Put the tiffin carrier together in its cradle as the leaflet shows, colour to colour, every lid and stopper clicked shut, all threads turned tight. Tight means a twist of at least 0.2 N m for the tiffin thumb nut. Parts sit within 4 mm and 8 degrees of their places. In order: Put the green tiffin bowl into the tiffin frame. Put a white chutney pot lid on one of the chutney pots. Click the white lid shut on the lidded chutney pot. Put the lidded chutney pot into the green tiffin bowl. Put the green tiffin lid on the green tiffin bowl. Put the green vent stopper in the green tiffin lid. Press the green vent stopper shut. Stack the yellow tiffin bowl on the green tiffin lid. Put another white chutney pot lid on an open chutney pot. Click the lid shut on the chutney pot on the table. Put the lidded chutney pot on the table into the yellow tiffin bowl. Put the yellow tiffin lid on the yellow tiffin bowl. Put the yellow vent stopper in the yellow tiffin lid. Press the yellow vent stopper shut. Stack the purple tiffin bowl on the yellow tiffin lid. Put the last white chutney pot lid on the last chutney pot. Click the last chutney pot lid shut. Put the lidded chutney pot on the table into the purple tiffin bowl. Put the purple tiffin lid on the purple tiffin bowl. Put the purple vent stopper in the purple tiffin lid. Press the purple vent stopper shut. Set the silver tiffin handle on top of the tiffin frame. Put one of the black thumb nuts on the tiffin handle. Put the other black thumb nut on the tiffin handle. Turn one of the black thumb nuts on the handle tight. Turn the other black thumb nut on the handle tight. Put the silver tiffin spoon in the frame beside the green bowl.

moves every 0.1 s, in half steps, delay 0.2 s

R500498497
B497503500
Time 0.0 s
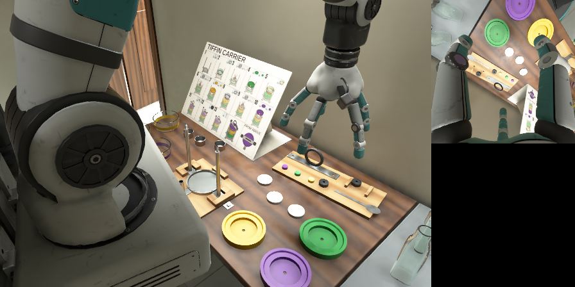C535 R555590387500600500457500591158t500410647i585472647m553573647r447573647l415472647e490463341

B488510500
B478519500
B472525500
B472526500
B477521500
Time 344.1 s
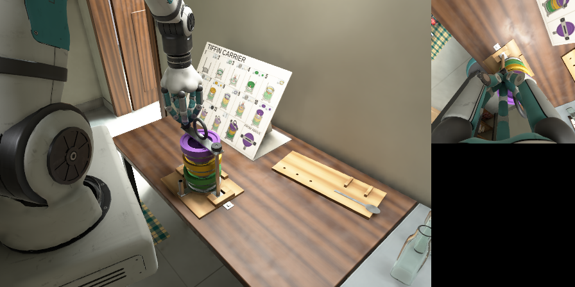C535 R476606434500600500575499434008t500488648i511497647m507510647r493510648l489497647e452473363

R500498497502394501500
R500498497500394500500
R500498497500394500500
R500500497500394500500
R500500497500394500500
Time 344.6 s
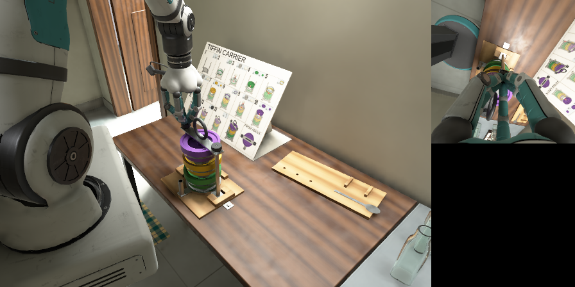C535 R476606434500600500593500537008t500488648i511497647m507510647r493510648l489497647e452473363

R500498497500394500500
R500498497500396500500
R500498497500396500500
R498498499500394500500
R498498499500394500500
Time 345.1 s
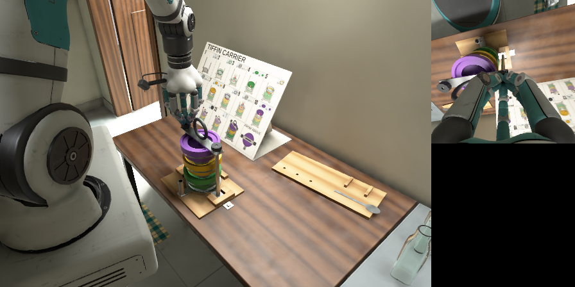C535 R476606433500600500530500595008t500488648i511497647m507510647r493510648l489497647e452473363

R500498497501394498500
R500498497501394498500
R500498497500394500500
R500498497500396500500
R500498497500396500500
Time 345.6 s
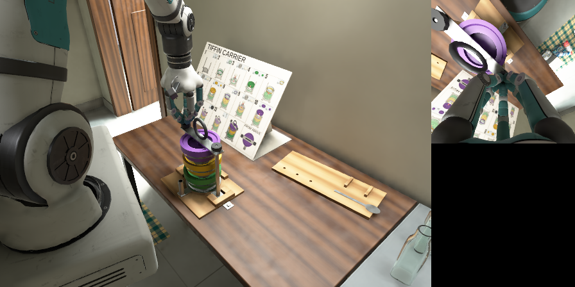C535 R476606433500600500436500577008t500488648i511497647m507510647r493510648l489497647e452473363

R500498497500394500500
R498498499500394500500
R498498499500394500500
R500500497500394500500
R500500497500394500500
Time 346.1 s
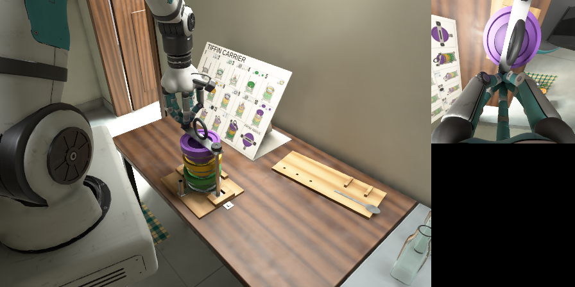C535 R476606434500600500401500489008t500488648i511497647m507510647r493510648l489497647e452473363

R500498497500394500500
R500498497500398500500
R500504497503430500500
R500510497503474500500
R500508497500530500500
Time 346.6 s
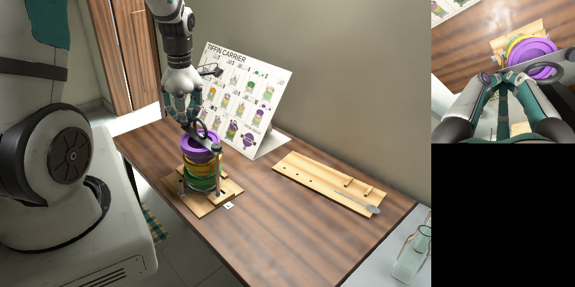C535 R476606434500600500447500415008t500488648i511497647m507510647r493510647l489497647e452473363

R500508497500578500500i499500499
R500508497500602500500r501498499
R500508497500608500500
R500508497499610502500
R500508497499608502500r500497499
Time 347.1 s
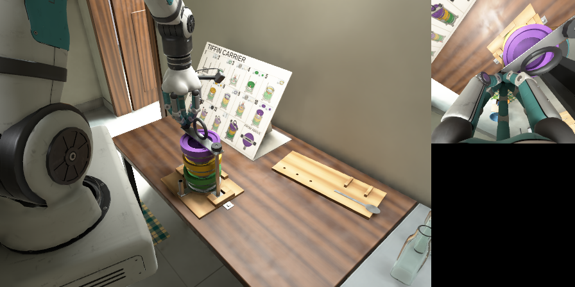C535 R476606434500600500403500475008t500488648i511496647m508510647r494510647l489497647e452473363

R500506497500608500500r500498499
R500506497500608500500
R500506497500608500500t500503498
R500506497500608500500
R500506497500610500500
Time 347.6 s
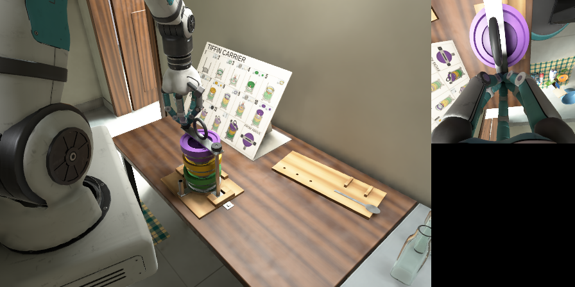C535 R476606434500600500419500559008t500488647i511496647m508509647r494510647l489497647e453473363

R500506497499610502500t500502499r500499500
R500506497502608501500m498499499
R498506496500608500500
R497506497500608500500m499499500l502500500
R498506499500608500500l502500499
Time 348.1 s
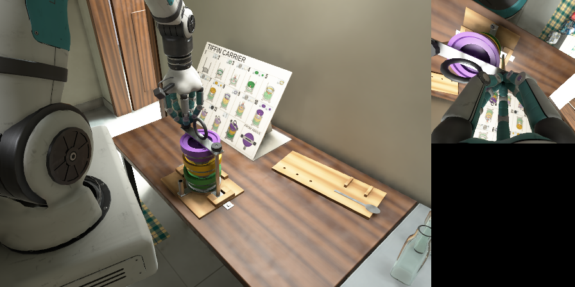C535 R476606434500600500506500600007t500488647i511496647m507509647r494510647l489497647e452473363

R498506496502608501500
R498506496502608501500
R498506496500608503500
R498506496499608502500l501500500
R498506496500608500500r500498499
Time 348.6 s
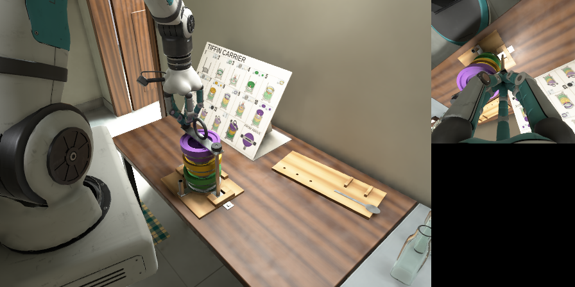C535 R476606434500600500587500550007t500488647i511496647m507509647r494510647l489497647e452473363

R498506496500608500500
R498506496502610501500
R498506496502610501500m498499499l501499499
R498506496499608502500
R498506496499608502500
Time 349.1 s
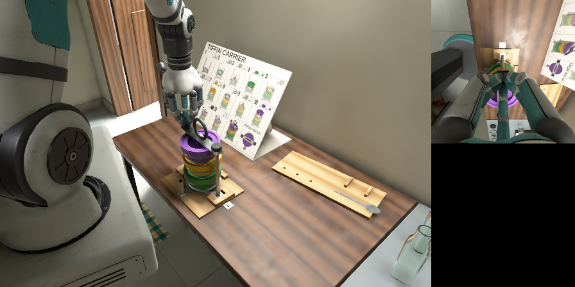C535 R476607434501600500589500454007t500488647i511496647m507509647r494510647l489497647e452473363

R498506496500608500500
R498506496500608500500l501500500
R497506497500608500500m497499499
R497506497500588500500
R497506497502548501500
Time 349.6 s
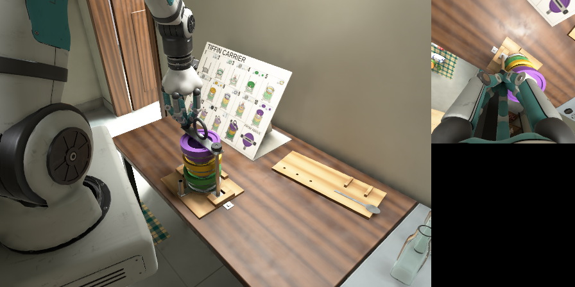C535 R476607434500600500511500401007t500488647i511496647m507509647r494510647l489497647e452473364

Rm497498499
hold
hold
R498500499r500499500
R498494499500494500500m496498499
R500494497500458500500m497498499
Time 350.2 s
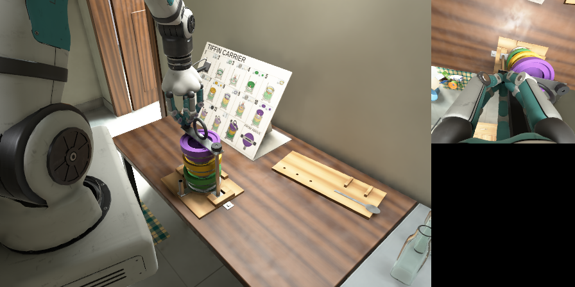C535 R476607434500600500491500400007t500488647i511496647m507509647r493510647l489497647e452473363

R498494496500418500500m499499499
R498496496500400500500m500499499
R500498497500396500500
R501500498500396500500
R500498497500396500500
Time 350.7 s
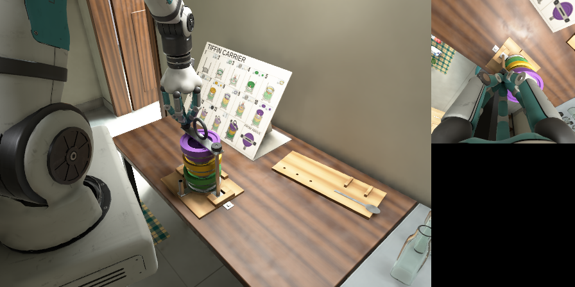C535 R476606434500600500557500418008t500488647i511496647m507509647r493510648l489497647e452473363

R500498497500396500500
R500498497500396500500
R500498497500396500500
R500498497500396500500
R500498497500396500500
